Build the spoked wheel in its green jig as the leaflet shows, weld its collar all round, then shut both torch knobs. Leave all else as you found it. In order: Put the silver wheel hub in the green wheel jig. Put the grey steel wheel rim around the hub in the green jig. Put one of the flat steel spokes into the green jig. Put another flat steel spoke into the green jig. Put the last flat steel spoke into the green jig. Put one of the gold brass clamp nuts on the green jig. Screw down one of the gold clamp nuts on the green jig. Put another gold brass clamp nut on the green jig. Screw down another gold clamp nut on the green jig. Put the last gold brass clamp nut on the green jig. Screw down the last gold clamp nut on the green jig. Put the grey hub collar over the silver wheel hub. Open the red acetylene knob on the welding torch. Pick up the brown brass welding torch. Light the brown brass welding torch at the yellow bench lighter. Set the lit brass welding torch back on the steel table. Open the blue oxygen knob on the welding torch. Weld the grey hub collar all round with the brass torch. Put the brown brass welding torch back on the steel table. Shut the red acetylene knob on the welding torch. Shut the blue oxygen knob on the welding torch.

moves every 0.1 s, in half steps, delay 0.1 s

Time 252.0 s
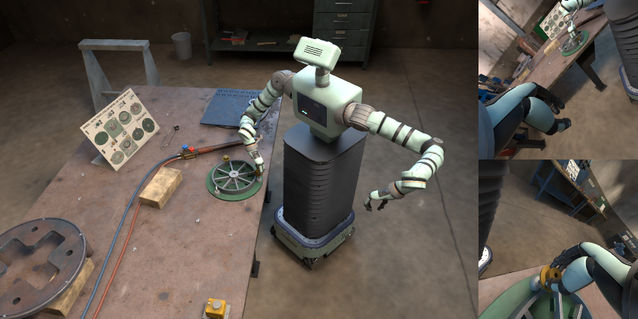C543 R506825578500600500542500409018t513523604i521552605m505556605e496806667 L615785477500600500598500481019t513476604i518444606m503445605e680755526

R501508503
R501504503
hold
hold
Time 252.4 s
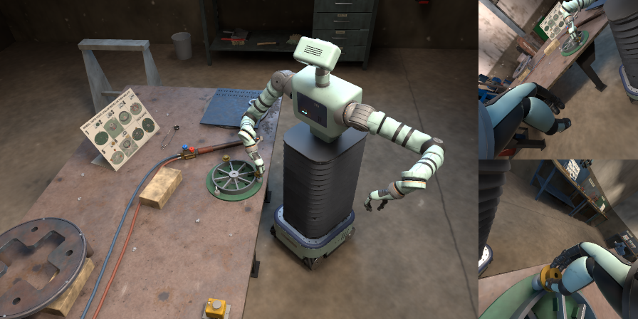C543 R506827579500600500542500409018t513523604i521552605m505556605e496807667 L615785477500600500598500481019t513476604i518444606m503445605e680755526

R499502502
R499508502
R501510503
R501508503t500517495i498493498m500489496
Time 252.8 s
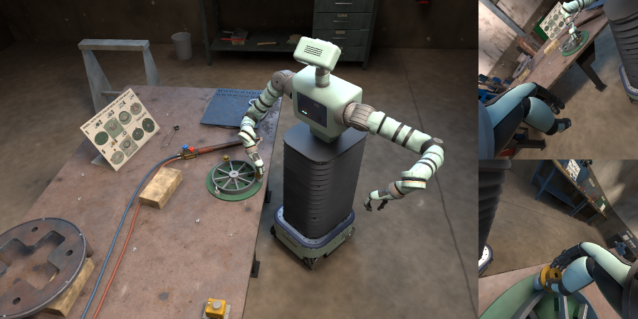C543 R506829578500600500542500409018t513523604i521552605m505556605e497808667 L615785477500600500598500481019t513476604i518444606m503445605e680755526

Rt500506499i499498500m500496499
Rt500499500i500501500m500501500
Rt500499500i500501500m500501500
Rt500499500i500502500m500502500
Rt500498500i500502500m500502500
Rt500495500i500507500m500506500
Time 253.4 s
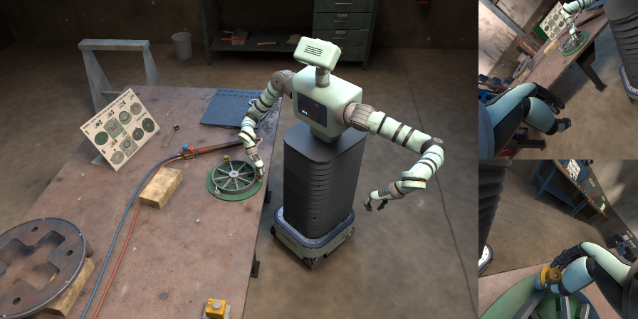C543 R506830579500600500542500409024t513520604i520554606m505558606e498808668 L615785477500600500598500481019t513476604i518444606m503445605e680755526

R501498503t500493500i500511500m500506500
Rt500496500i500508500m501504500
hold
hold
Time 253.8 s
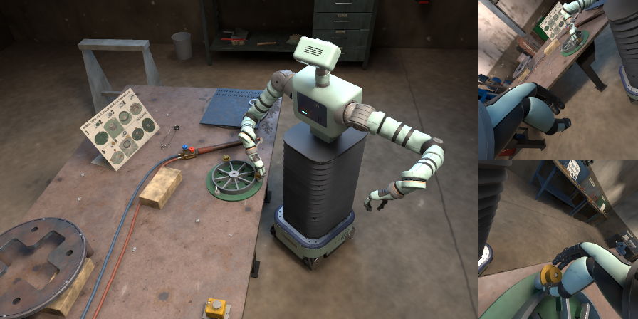C543 R506830579500600500542500409036t513515604i520564606m505564606e498808668 L615785477500600500598500481019t513476604i518444606m503445605e680755526

R497498501
R494500498499494502500
R496500499499458502500e479486478
R499498502500418500500
R501498503501402498500e452460443
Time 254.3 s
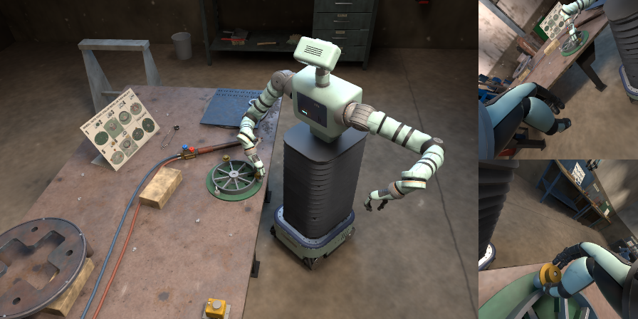C543 R505830578500600500561500421036t513515604i520564606m506564606e493804663 L615785477500600500598500481019t513476604i518444606m503445605e680755526

R501496503500400500500
R502496501500400500500
R501496503500400500500e474456422
R501496503500398500500
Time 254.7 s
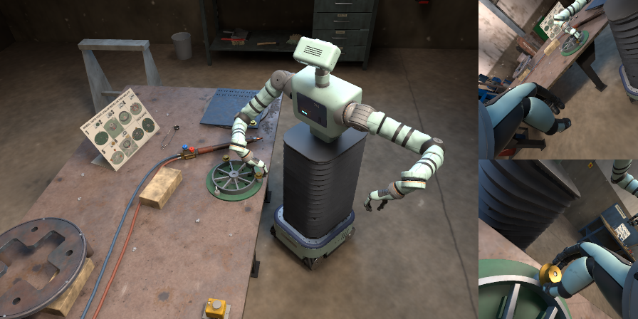C543 R505830578500600500599500486036t513515604i520564606m506563606e485795648 L615785477500600500598499481019t513476604i518444606m503445605e680755526

R501496503500398500500
R499496502502400501500
R499496502502400501500e487436426
R501496503500398500500e485422429
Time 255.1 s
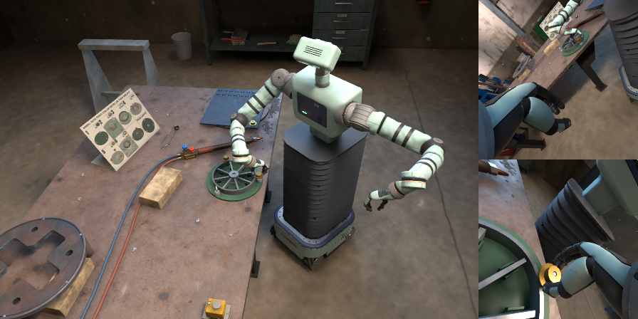C543 R505830578500600500581500559036t513515604i520564606m506563606e482783632 L615785477500600500598499481019t513476604i518444606m503445605e680755526

R499496504500400500500e492418434
R498496503502402501500e500424440
R499496504499402502500e506438448
R501496503500400500500e507452461
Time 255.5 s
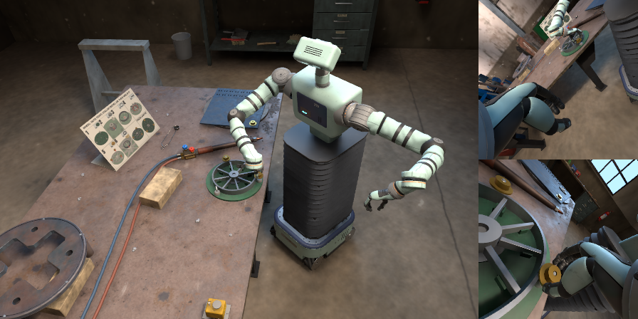C543 R505830578500600500506500600036t513515604i520564606m506563606e481767619 L615785477500600500598500481019t513476604i518444606m503445605e680755526

R499496502500400500500e507464471
R499496502500400500500e503476485
R501496503500400500500e499486497
R501498503500402500500e492502512
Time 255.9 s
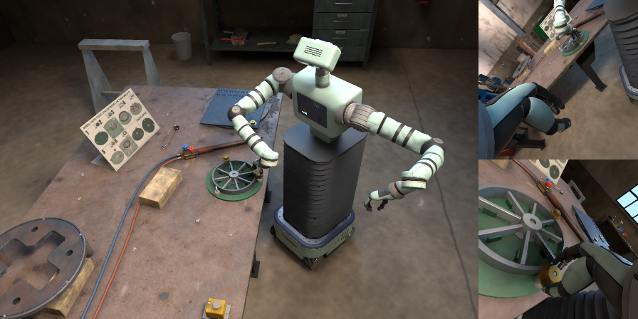C543 R505830578500600500441500581036t513515604i520564606m506563606e481761616 L615785477500600500598500481019t513476604i518444606m503445605e680755526

R501498503500410500500e487510523
R499498502500444500500
hold
R501498503
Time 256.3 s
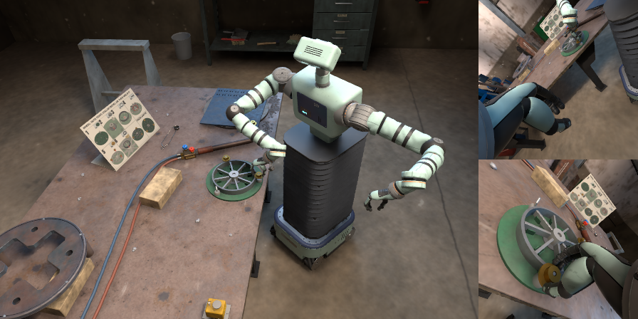C543 R505830578500600501408500539036t513515604i520564606m506563606e479763619 L615785477500600500598500481019t513476604i518444606m503445605e680755526

Rt500503500i500496500m500497500
Rt500509500i500490500m500491500
R501496503t500504500i499497500m500497500
Rt501513497i499494498m500493497
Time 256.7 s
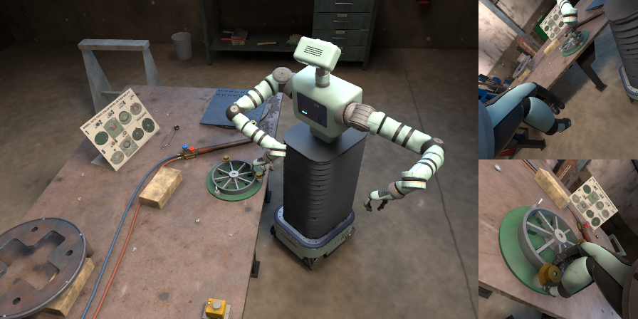C543 R505830578500600501408500540028t513519605i521559606m506561606e479763619 L615785477500600500598500481019t513476604i518444606m503445605e680755526

Rt502523492i498490496m499488495
Rt503532487i498485495m499484493
Rm499488495
R498498503t503530487i498485495m500488495
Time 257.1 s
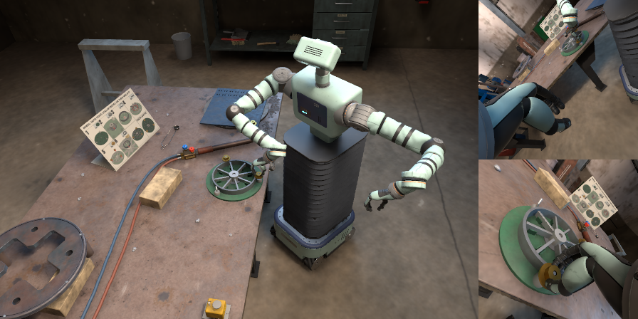C543 R505830578500600501408500540020t513523604i520556604m505556604e479763619 L615785477500600500598500481019t513476604i518444606m503445605e680755526

R498500503
R498500503500514500500
R498500503500534500500
R498500503500564500500
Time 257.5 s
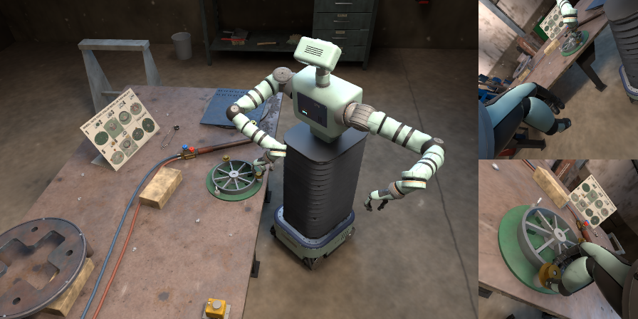C543 R505830578500600500412500547020t512523604i520556604m506556604e480761617 L615785477500600500598500481019t513476604i518444606m503445605e680755526

R499500504500588500500
R499500504500598500500
R499500504500602500500
R499500504500602500500
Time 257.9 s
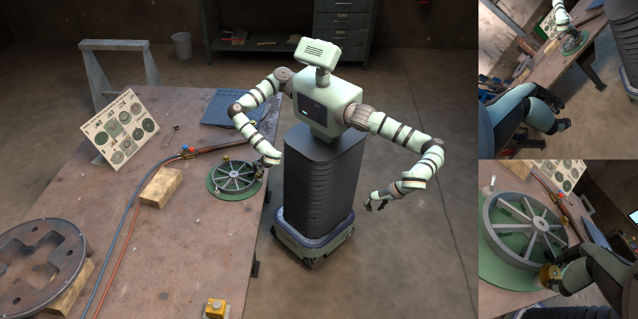C543 R505830578500600500459500591020t510523604i520556604m506556604e482756613 L615785477500600500598500481019t513476604i518444606m503445605e680755526

R501500506500602500500t507530487m499487495
R502500504500602500500
R502500504500600500500
R502500504500600500500
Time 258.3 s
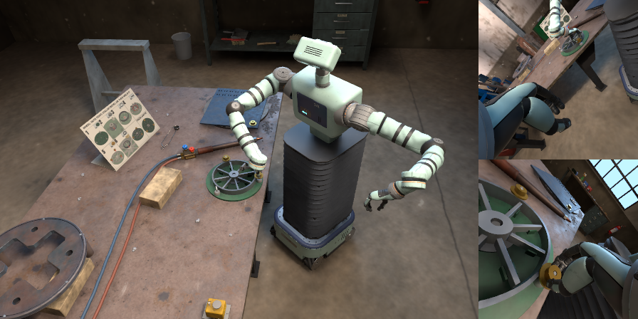C543 R505830578500600500535500594020t511523604i520556604m506556604e478756618 L615785477500600500598500481019t513476604i518444606m503445605e680755526

R501500503500602500500
R501500506500602500500
R501500506498602499500
R501500506498602499500e470502576
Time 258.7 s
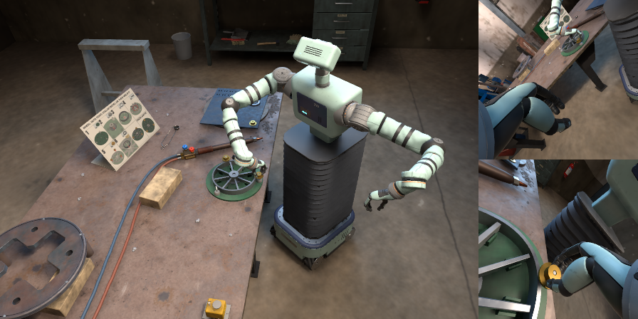C543 R505830578499600500591501542019t511523604i520555604m505555604e471757633 L615785477500600500598500481019t513476604i518444606m503445605e680755526

R501500506501600498500t508530487
R502500504501600498500
R501500503498602499500e482478565
R499500504500602500500
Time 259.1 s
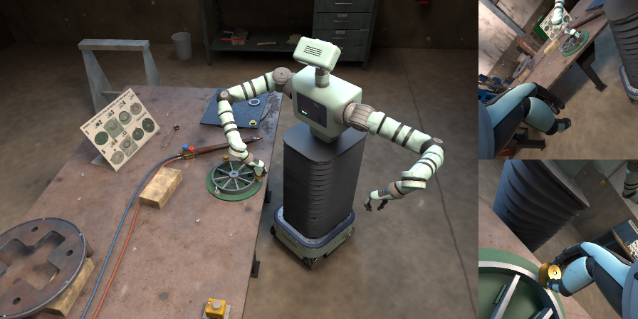C543 R505830578499600500594501467019t511523604i520555604m505554604e466754648 L615785477500600500598500481019t513476604i518444606m503445605e680756526

R499502504500598500500
R502500504498582499500
R507500504498562496500e499506523
R507500504499556497500e501572556
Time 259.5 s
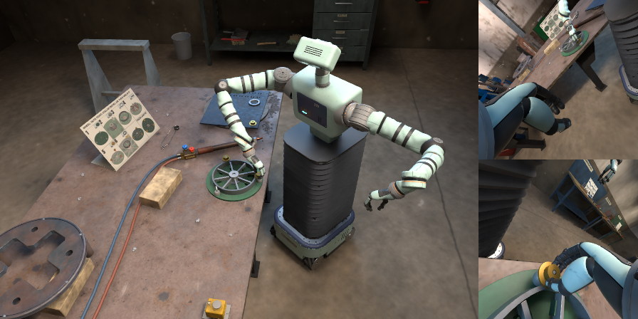C543 R504830578499600500554501416019t512523604i520555604m505554604e465746652 L615785477500600500598500481019t513476604i518444606m503445605e680755526

R507500504501564498500e509600562
R505502503500582500500e517602546
R503502502497598501500
R503500502497602501500
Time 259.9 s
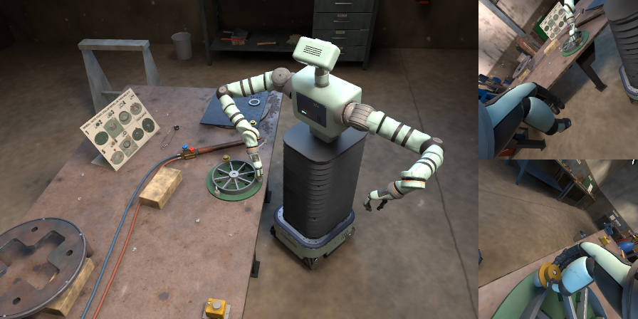C543 R504830578500600501501501400019t511523604i520556604m505554604e468767662 L615785477500600500598500481019t513476604i518444606m503445605e680755526

R503500502498602499500t508530486m499490495
R503500499500602500500e538582451
R503500499500602500500t505518494i499492498m500494498
R503500499499602502500t500502500i500499500m501500501
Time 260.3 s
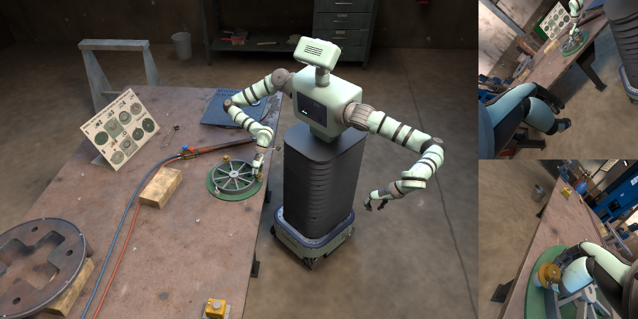C543 R504830579501600501430501429018t512524604i520556604m504553603e477785654 L615785477500600500598500481019t513476604i518444606m503445605e680755526

R501500498499578502500t499499500i500501500m501502501e561574452
R501498498501532503500t500499500i500501500m501502500
R500498500501482503500t501499500i500502500m500503500
R499498502500436500500t502498500i500503500m500503500
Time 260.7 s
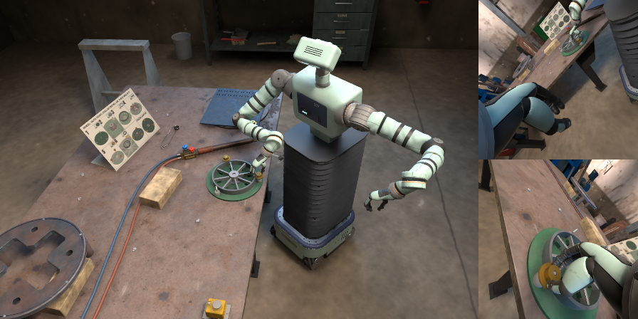C543 R505830578500600500408500462023t510521604i520557605m505556604e482793649 L615785477500600500598500481019t513476604i518444606m503445605e680755526

R501498503500408500500t502494500i500506500m500506500e437414549
R501498503498396499500t502494500m500506501
R501498503498394499500i500505501m500504501
R501496503498394499500t501499500i500502501
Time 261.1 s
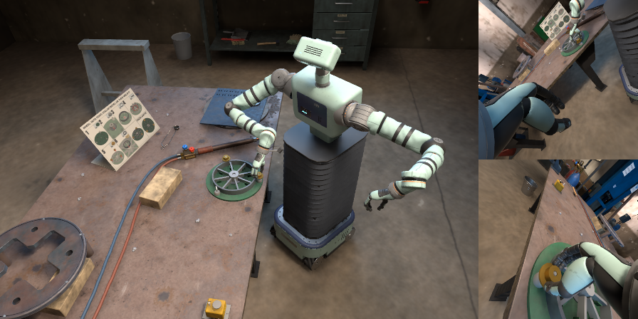C543 R505830578499600501453500412034t512515604i520563605m505561604e471775660 L615785477500600500598500481019t513476604i518444606m503445605e680755526

R501498503501396498500i500500501m500502501
R502498501502398497500i500499500e474402482
R502498501501406496500m501503501e479390452
R499498502498422496500
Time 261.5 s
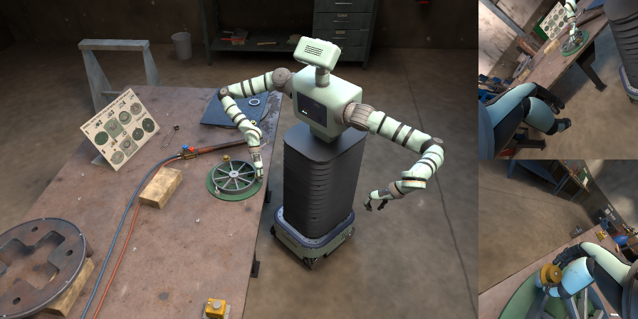C543 R506830578499600501530502405035t513515604i520563605m505561604e465754657 L615785477500600500598500481019t513476604i518444606m503445605e680755526

R494498501498436499500m501504502e499438448
R496498499500438500500e502504479
R501498503501420498500m500503501
R502498504501404498500m499500500
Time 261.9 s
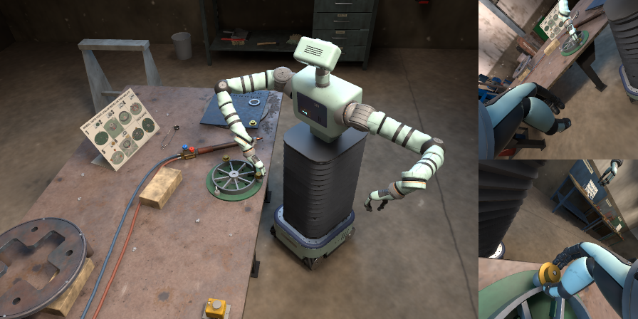C543 R505830578499600500574501433036t513515604i520563605m506565606e466751651 L615785477500600500598500481019t513476604i518444606m503445605e680755526

R503496502501396498500m500499499
R503496502501396498500m500498499
R503498502501396498500e525510418
R502498501500404500500
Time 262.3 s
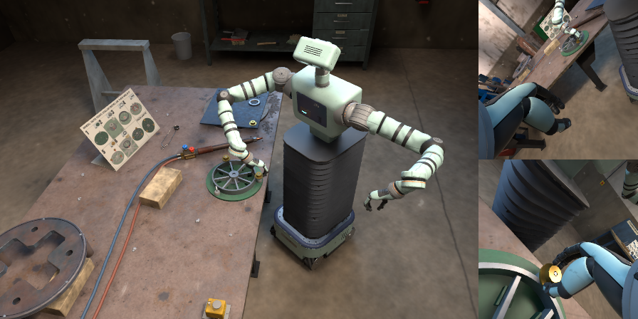C543 R505830578501600500599499516036t513515604i520563605m506564605e469758637 L615785477500600500598499481019t513476604i518444606m503445605e680755526

R499496502501442503500
R501496503501480503500
R499498504502496501500
hold
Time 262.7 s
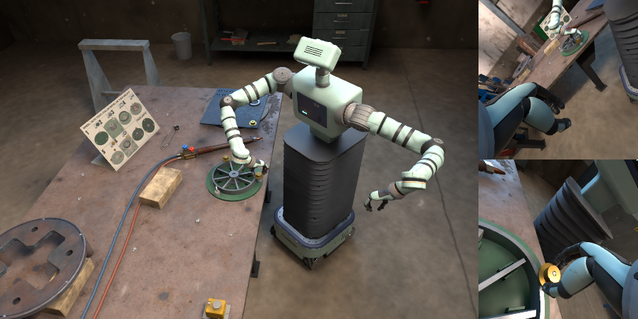C543 R505830578501600500591500541036t513515604i520563605m506563605e472758631 L615785477500600500598500481019t513476604i518444606m503445605e680755526

hold
R501498503499456502500
R501498503499412502500
R502498501500398500500e534492432
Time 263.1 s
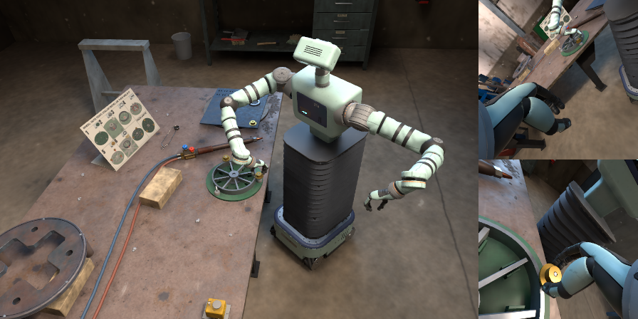C543 R505830579500600500579500561036t513515604i520563605m506563605e475758625 L615785477500600500598499481019t513476604i518444606m503445605e680755526

R502496501500396500500
R501496503501396503500
R499498504501402503500t500502500i500497500m500497500
R499498504499432502500t500508500i500492500m500492500
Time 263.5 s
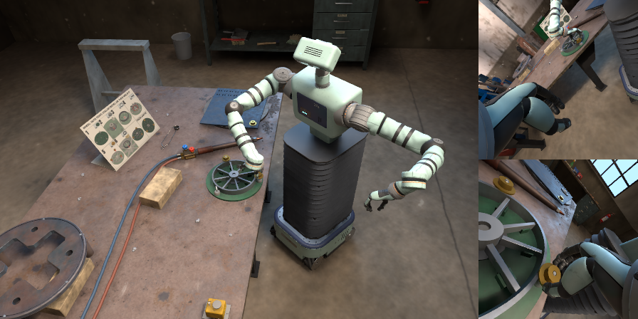C543 R505830578500600500513500599035t513515604i520563605m506563605e480756615 L615785477500600500598500481019t513476604i518444606m503445605e680755526

R501498503500466500500t500507500i500493500m500494500
R499498502502486501500t500507499i500498499m500498499
Ri500499499
Rt500509498i500498499m500495498
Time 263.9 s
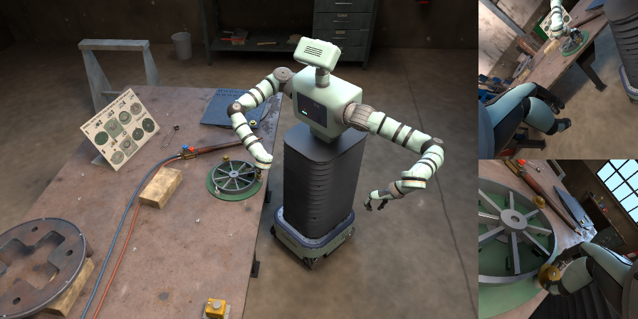C543 R505830578500600501488499599026t513520604i520557605m506559605e481756613 L615785477500600500598500481019t513476604i518444606m503445605e680755526

Rt501509498i500497499
R501496506498504499500t501509498i499496499m500496499
R501498506498516499500t501510498
R502498504500534500500t501511498i499496500m499496500
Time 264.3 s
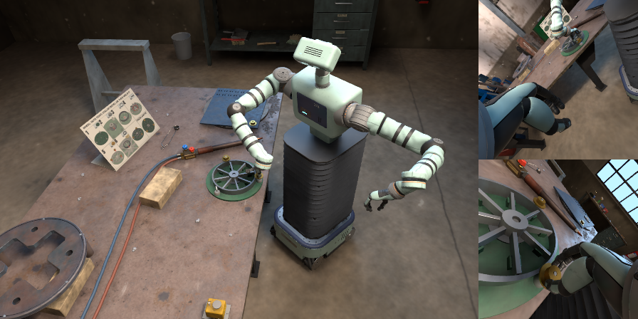C543 R505830578500600500491500600023t513521604i520556604m506557604e481756614 L615785477500600500598500481019t513476604i518444606m503445605e680755526

R502498504500564500500t501513497m499496499
R502498504500590500500t501514497i499495500m499495499
R502498504500602500500t501516496i499493499m500494498
R501498503500604500500t501517495i499493498m500493498
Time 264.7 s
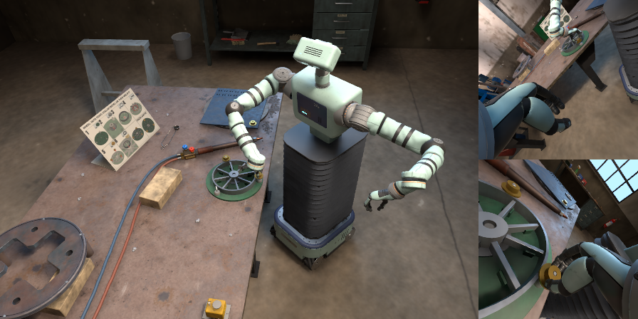C543 R505830578500600500543500590022t513522604i520556605m505556604e477757620 L615785477500600500598500481019t513476604i518444606m503445605e680756526

R501498503498604499500t501519495i499492498
R503498502498604499500t502520494i499491497m500492497e467502570
R502498501498604499500t503521493m500491497
R502498501498604499500
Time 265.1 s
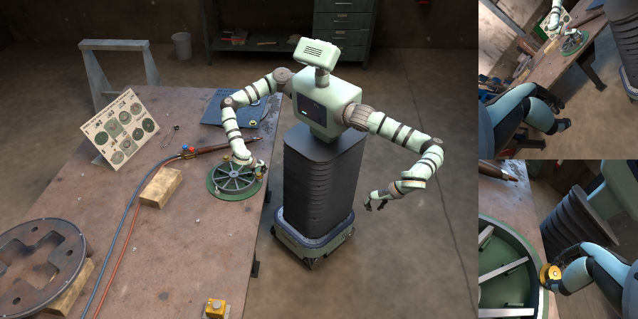C543 R505830578499600500595501532021t512522604i520555605m505556605e470757635 L615785477500600500598500481019t513476604i518444606m503445605e680755526

R502498501498604499500t503523492i499491497m499490497e476492578
R500498500498604499500
R499498502498604499500t503525491i498490497m499490496
R499500502500600500500e491446528
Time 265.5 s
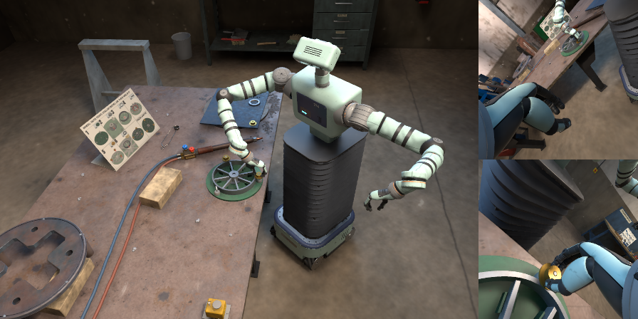C543 R505830578499600501589501454020t513522604i521555605m505556605e466753650 L615785477500600500598500481019t513476604i518444606m503445605e680756526

R499500502498584499500t503526490i498488496m500488495
R503498502497568498500t502527489e497484515
R503498502499560497500e499552548
R501500503500570500500t503529488i498488496m500487495
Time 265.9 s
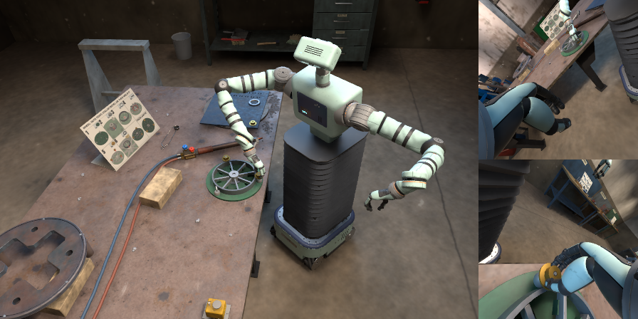C543 R505830578500600501547501412020t512522604i521553604m505555605e465750655 L615785477500600500598500481019t513476604i518444606m503445605e680755526

R499500502499590502500t505531487
R499498502499602502500t506531487i497488496m499485494
R497500501499606502500
R497500501499604502500
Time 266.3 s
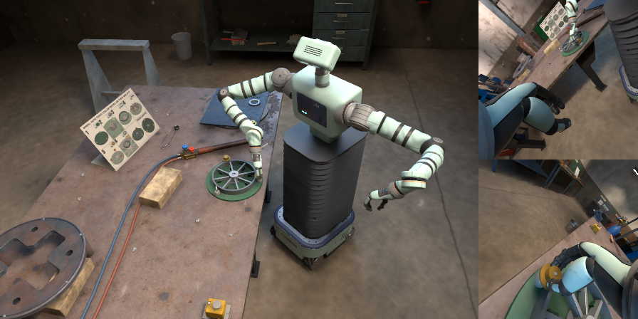C543 R505830578501600501480501402019t511523604i521554605m506556605e470771660 L615785477500600500598500481019t513476604i518444606m503445605e680755526

R496500502499604502500t505528489m499486494e539582449
R498500503501604503500t502514496i499494498m500493497
R498500503502602504500t499500500i501500500m501500500
R499498502502572504500t498499500i500501500m501502500
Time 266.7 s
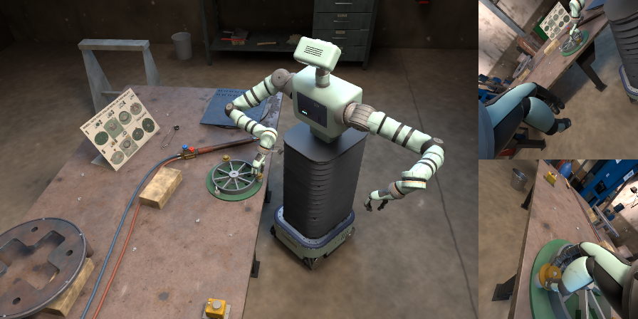C543 R505830578501600500416501446020t514522604i520555605m505555605e480790649 L615785477500600500598500481019t513476604i518444606m503445605e680755526

R501498503501522503500t498499499i500502500m500503500
R499500504501470503500t499499499i500502500m500503500e478470511
R499500504502428501500t500498500i500503500m500503500
R501498503500404500500t500494500i500507500m500506500
